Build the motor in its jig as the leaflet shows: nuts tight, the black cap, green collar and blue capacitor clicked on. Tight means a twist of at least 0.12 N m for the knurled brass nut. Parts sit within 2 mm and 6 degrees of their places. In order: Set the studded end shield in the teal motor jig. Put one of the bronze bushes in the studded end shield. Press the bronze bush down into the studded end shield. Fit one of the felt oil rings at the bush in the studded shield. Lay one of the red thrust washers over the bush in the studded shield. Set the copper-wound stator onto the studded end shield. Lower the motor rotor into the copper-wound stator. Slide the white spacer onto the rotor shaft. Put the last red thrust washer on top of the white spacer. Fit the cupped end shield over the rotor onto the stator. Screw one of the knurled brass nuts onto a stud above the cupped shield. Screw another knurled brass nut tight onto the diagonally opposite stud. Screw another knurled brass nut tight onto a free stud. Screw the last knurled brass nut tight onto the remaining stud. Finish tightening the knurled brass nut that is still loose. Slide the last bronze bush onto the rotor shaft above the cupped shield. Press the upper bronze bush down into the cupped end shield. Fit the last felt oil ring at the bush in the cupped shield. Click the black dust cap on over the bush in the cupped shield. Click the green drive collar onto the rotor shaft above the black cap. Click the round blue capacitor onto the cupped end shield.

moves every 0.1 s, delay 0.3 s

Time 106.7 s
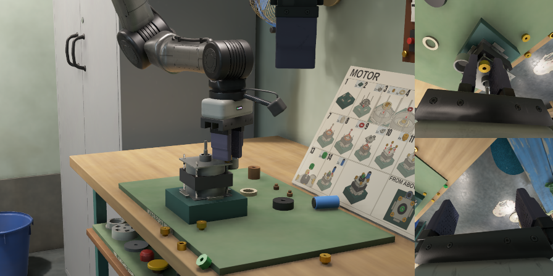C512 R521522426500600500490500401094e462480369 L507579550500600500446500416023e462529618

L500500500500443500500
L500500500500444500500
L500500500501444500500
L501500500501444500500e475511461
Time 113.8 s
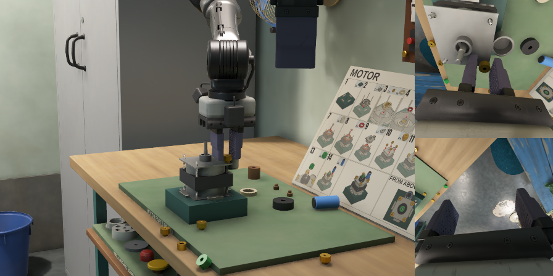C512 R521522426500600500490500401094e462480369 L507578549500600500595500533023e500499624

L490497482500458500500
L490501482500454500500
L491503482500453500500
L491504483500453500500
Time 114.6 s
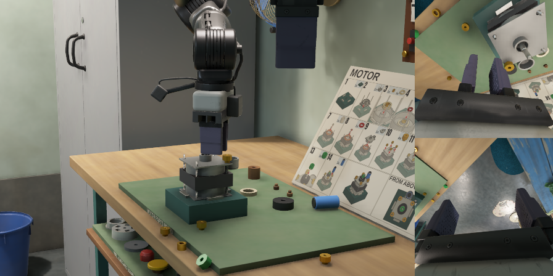C512 R521522426500600500490500401094e462480369 L501573537500600500520500598023e495511618

L494514488500453500500
L494516490500453500500
L495517492500453500500
L497518495500453500500
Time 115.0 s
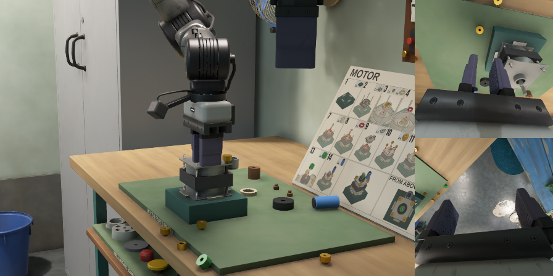C512 R521522426500600500490500401094e462480369 L497578531500600500445500584023e485524611

L498519496500453499500
L499519497500453499500
L499520497500453500500
L500520499500453500500e466516484
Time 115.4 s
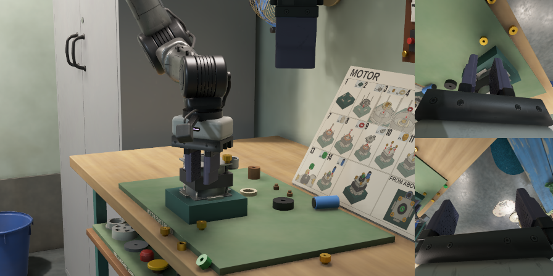C512 R521522426500600500490500401094e462480369 L496586528500600500404500529023e473532606

L500519500500453500500
L499519500500462500500
L500518500500478500500
L500513500500491500500
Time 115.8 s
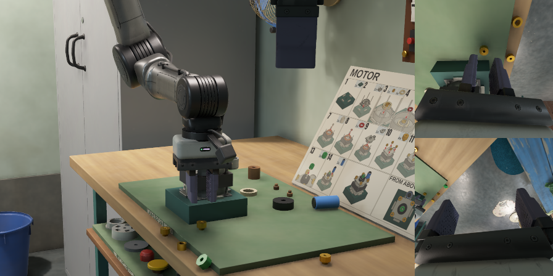C512 R521522426500600500490500401094e462480369 L496593527500600500405500470023e463537602

hold
L500501500
hold
hold
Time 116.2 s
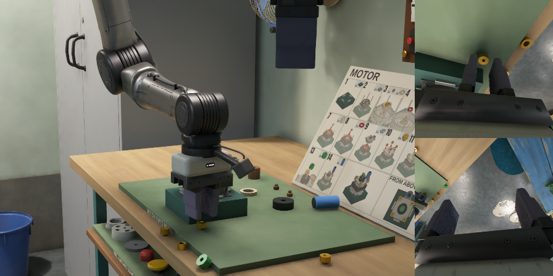C512 R521522426500600500490500401094e462480369 L495600527500600500418500443023e455540597

L500506500500500500507
L500512500
L500513500
L500510500
L500505500
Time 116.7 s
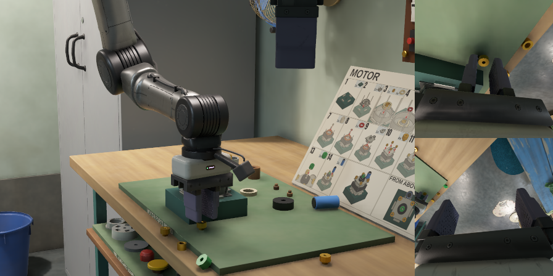C512 R521522426500600500490500401094e462480369 L495602528500600500418500443028e455541596

L500502500
hold
hold
L500500500500500499479
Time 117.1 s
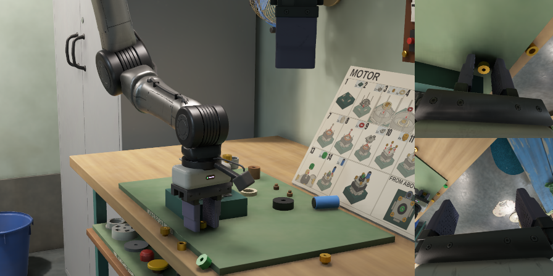C512 R521522426500600500490500401094e462480369 L495605528500600500418500443030e454541596

hold
L500500500500500500500
hold
hold
hold
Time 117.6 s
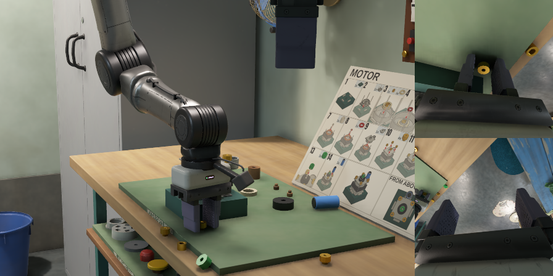C512 R521522426500600500490500401094e462480369 L495605527500600500418500443027e454541596

L500498500
L500491500
L500483500500497500500
L500477500500481500500
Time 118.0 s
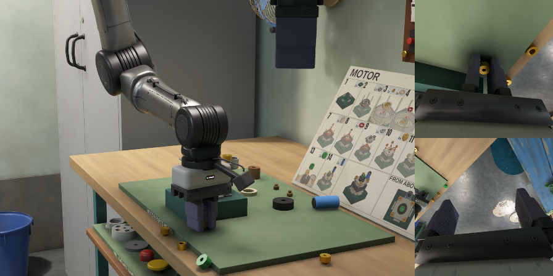C512 R521522426500600500490500401094e462480369 L496605527500600500418500443016e454541596

L500474500500463500500
L499473499500454500500
L500473500500452500500
L500474502500451500500
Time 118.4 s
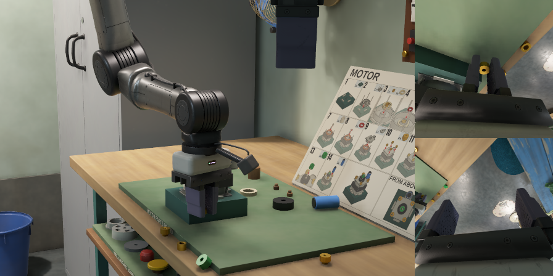C512 R521522426500600500490500401094e462480369 L496597528500600500430500429016e453541596

L499474503500451500500
L498475505501451500500
L498475508501451500500
L497477511500451500500e472500472
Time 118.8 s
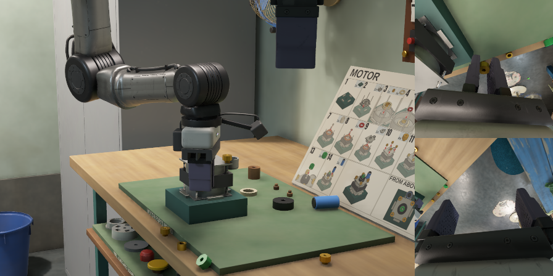C512 R521522426500600500490500401094e462480369 L495586528500600499493499400016e440544588

L496479515500451500500e473498472
L495483518500452500500e472496471
L494486520500451500500e472494469
L493489523500451500500
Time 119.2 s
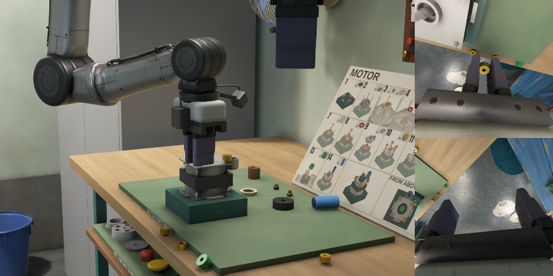C512 R521522426500600500490500401094e462480369 L494575533500600500567500426016e425544573

L494491524500451500500
L493493525501452500500e481491469
L493495524501452500500e487494486
L493498525500451500500e491497501
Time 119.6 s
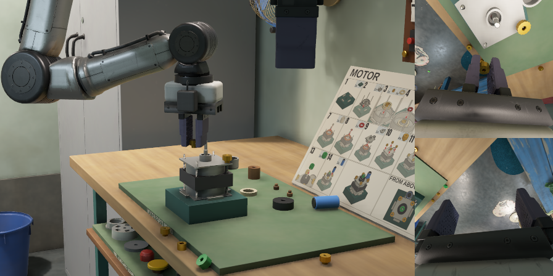C512 R521522426500600500490500401094e462480369 L492570541500600499598500480016e416542563

L494502525500451500500e491497503
L495509521500451500500e491496500
L496516515500454500500e492497502
L497518509500470500500e494498503
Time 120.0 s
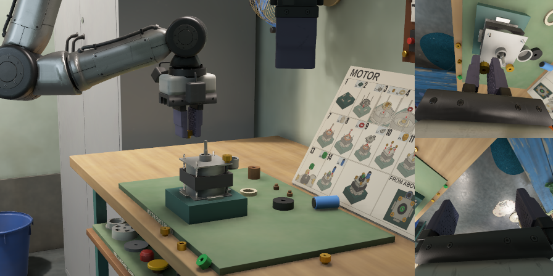C512 R521522426500600500490500401094e462480369 L489568551500600500587500549016e409540556

L499516505500487500500e496499501
L500509501e499499500
L500503500500499500500
L500500500
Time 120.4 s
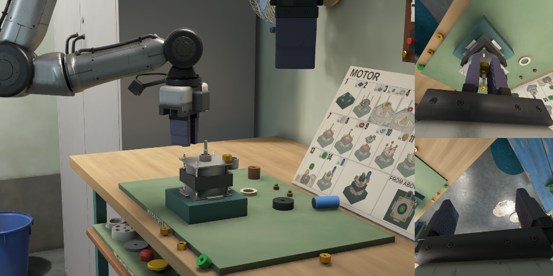C512 R521522426500600500490500401094e462480369 L487574557500600500550500587016e406538557

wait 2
L500502500
L500504500
L500505500
L500505500
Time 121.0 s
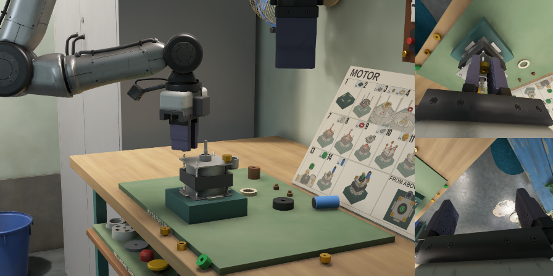C512 R521522426500600500490500401094e462480369 L487576557500600500548500588016e406538556

L500505500
L499506500
hold
hold
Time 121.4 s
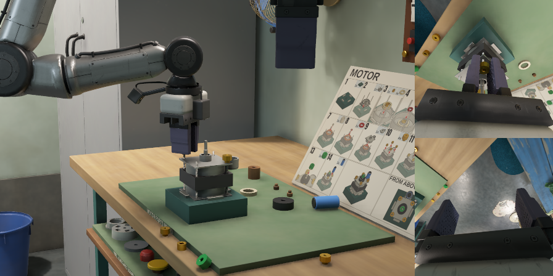C512 R521522426500600500490500401094e462480369 L487578557500600500548500588016e406538556

hold
L500501501
L500501501500504500500
L500501500500523500500e501504528
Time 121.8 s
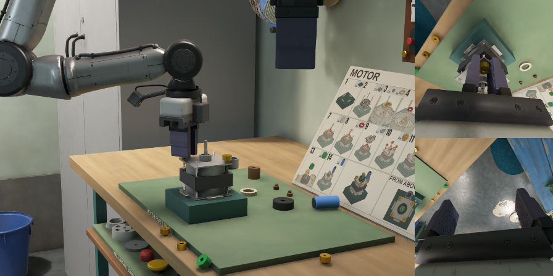C512 R521522426500600500490500401094e462480369 L487579557500600500548500588016e405538556

L500501500500544500500
L500501500500555500500e509504562
L500501500500558500500
L500501500500559500500e518498563
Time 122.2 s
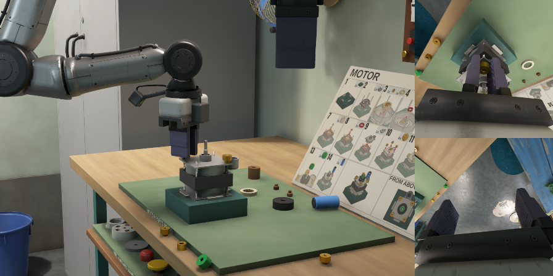C512 R521522426500600500490500401094e462480369 L487579557500600500559500581016e405539561

L500501500500558499500
L500501500500558499500e527492558
L500501500500558500500
L499501500500558500500
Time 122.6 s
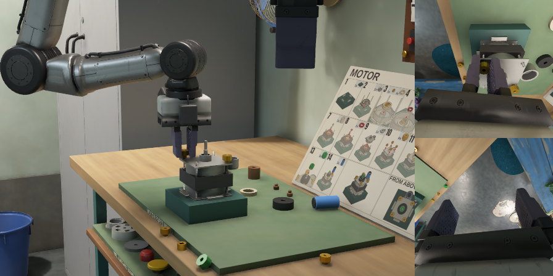C512 R521522426500600500490500401094e462480369 L487579557500600500599500513016e411539586

L499501500500558500500
L499501500500558500500
L499501500500558499500
L499501500500558499500e538482532
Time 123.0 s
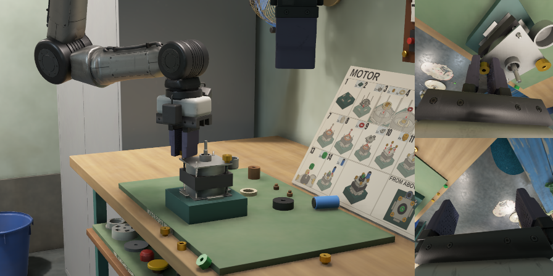C512 R521522426500600500490500401094e462480369 L487579557500600499569499428016e426534612

L499501500500558500500
L499501500500558500500
L499501500500558500500
L499501500501558500500
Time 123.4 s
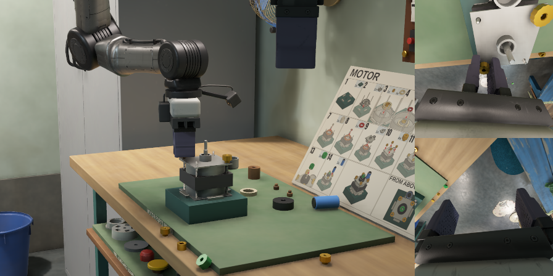C512 R521522426500600500490500401094e462480369 L487579557500600499492499400016e442527625

L499501501501558500500
L499501501500558500500
L499501501500557500500
L499501501500557500500
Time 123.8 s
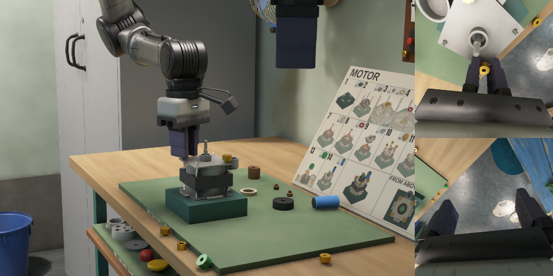C512 R521522426500600500490500401094e462480369 L487579557500600500421500439016e455521632

L499501501500557499500
L499501501500558499500
L500501500500558500500
L500501500501558500500
